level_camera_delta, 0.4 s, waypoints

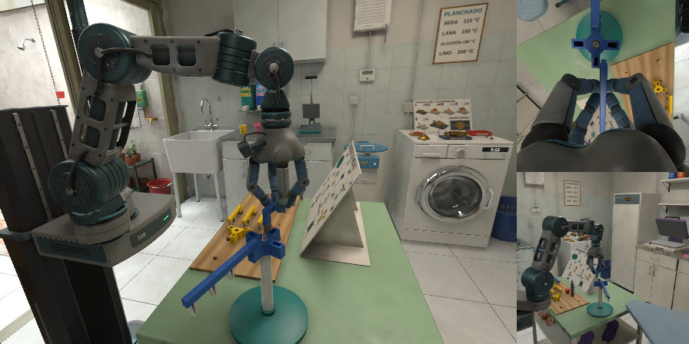R 31 227 499, 0 100 0, -14 0 99, 16, tips 0 -17 157, 19 0 156, 0 18 157, -18 0 156. Base. Camera 471, -2 30 95, 100 5 0

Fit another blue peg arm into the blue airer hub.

R509503493500502501485t500513494i481500490m500479489r519500490 B500500500
